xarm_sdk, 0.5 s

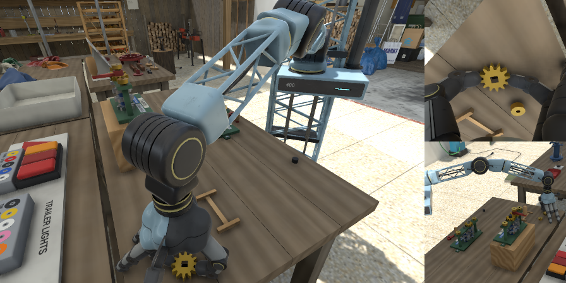R 979 -181 5, 0 0 -100, 12 -99 0, 43, tips 0 -36 160, 30 118 163, 0 31 159, -30 118 162. Base. Camera 1179 -36 436, -79 -31 -52, -36 93 -2
arm.set_servo_cartesian([979.3, -181.3, 5.5, -179.9, 0.1, 7.1])
arm.set_gripper_position(240)
arm.move_thumb(0.0, -35.5, 159.6)
arm.move_index(30.3, 118.4, 162.5)
arm.move_middle(0.0, 30.8, 159.4)
arm.move_ring(-30.3, 118.3, 162.3)
base.move(0.0, 0.0, 0.0)

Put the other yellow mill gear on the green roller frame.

arm.set_servo_cartesian([961.9, -187.0, 97.8, -180.1, 0.0, 8.1])
arm.set_gripper_position(154)
arm.move_thumb(0.0, -26.6, 155.2)
arm.move_index(30.3, 109.1, 169.8)
arm.move_middle(0.0, 16.7, 154.1)
arm.move_ring(-30.3, 102.6, 173.0)
